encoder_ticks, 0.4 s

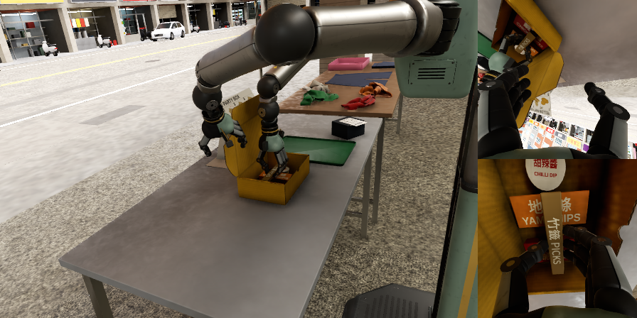R joints 84 -2 -117 70 -63 4 -15, 526 36 69, -1 0 -100, -100 3 1, 22, tips 0 -23 145, 23 16 147, 0 16 147, -23 16 147. L joints 100 58 -114 96 -42 21 -1, 599 238 241, 20 -55 -81, 73 64 -25, 90, tips 0 55 145, 23 -53 147, 0 -53 147, -23 -53 147. Torso joints 840. Base. Camera 71 1092 614, 45 -80 -39, -89 -45 -9
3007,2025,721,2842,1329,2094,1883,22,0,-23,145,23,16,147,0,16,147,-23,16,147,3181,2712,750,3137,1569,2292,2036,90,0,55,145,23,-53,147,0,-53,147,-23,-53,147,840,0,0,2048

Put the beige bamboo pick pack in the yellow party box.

2982,2016,707,2818,1349,2078,1873,21,0,-24,145,23,17,147,0,17,147,-23,17,147,3180,2713,750,3136,1569,2292,2036,91,0,55,145,23,-54,147,0,-53,147,-23,-53,147,840,0,0,2048
